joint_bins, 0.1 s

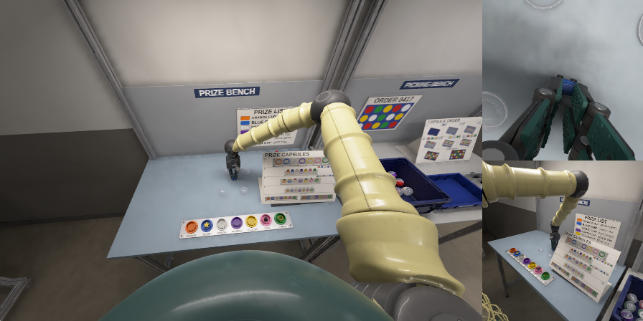R joints 98 21 46 88 101 50 -115, 779 -76 34, 0 0 -100, 7 100 0, 13. Torso joints 837. Base. Camera 131 -14 827, 69 -12 -72, -17 -99 0

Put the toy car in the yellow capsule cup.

133 130 128 134 128 131 131 25 128 128 128 128
